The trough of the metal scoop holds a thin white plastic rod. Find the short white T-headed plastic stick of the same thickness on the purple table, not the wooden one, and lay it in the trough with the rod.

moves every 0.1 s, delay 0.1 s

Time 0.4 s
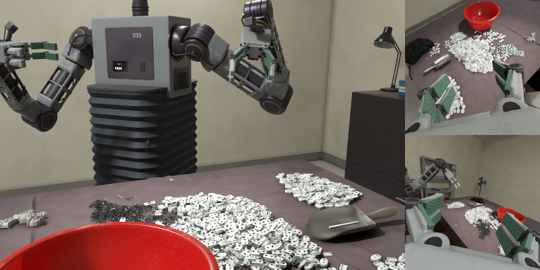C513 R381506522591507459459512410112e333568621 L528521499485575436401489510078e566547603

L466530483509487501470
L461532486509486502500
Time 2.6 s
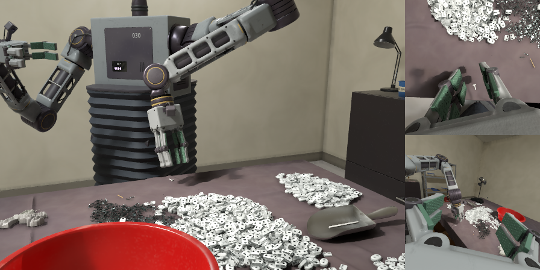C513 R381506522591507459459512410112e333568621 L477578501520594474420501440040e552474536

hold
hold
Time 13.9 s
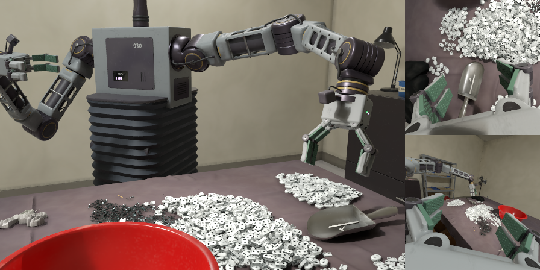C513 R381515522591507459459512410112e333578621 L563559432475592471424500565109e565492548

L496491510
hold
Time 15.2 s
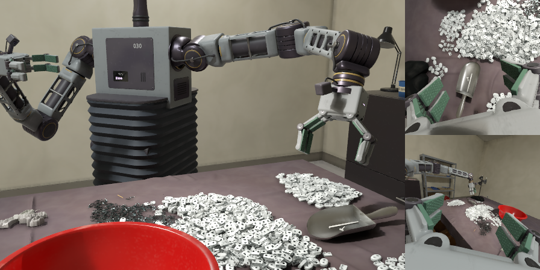C513 R381515522591507459459512410112e333578621 L562556434475592471424500565111e568495552

hold
hold
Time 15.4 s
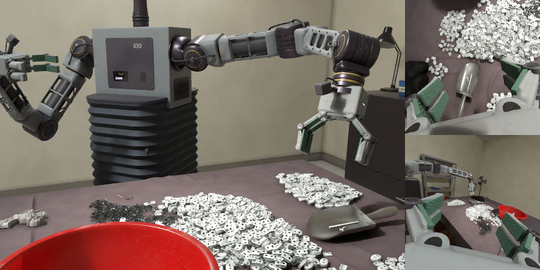C513 R381515522591507459459512410112e333578621 L562556434475592471424500565111e568495552

hold
hold
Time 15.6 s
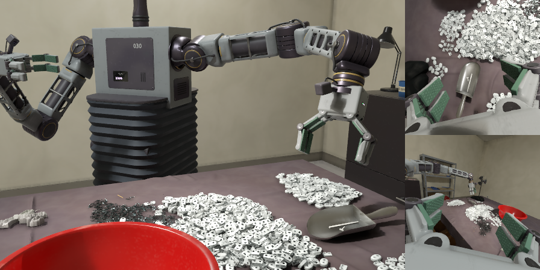C513 R381515522591507459459512410112e333578621 L562556434475592471424500565111e568495552

hold
hold
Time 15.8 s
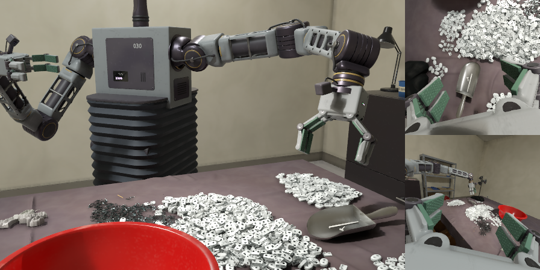C513 R381515522591507459459512410112e333578621 L562556434475592471424500565111e568495552

done
